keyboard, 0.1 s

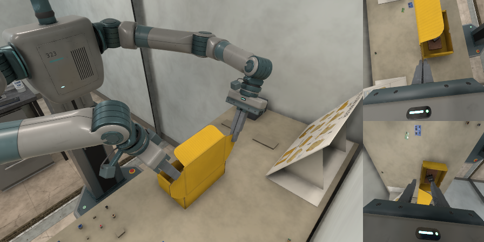R -74 481 421, 31 90 30, -68 -1 73, 50. L 148 546 612, -31 91 -27, -69 -1 73, 2. Base. Camera 715, -5 60 80, 100 8 0

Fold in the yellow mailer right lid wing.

R> d3 f14 w1 L> x2
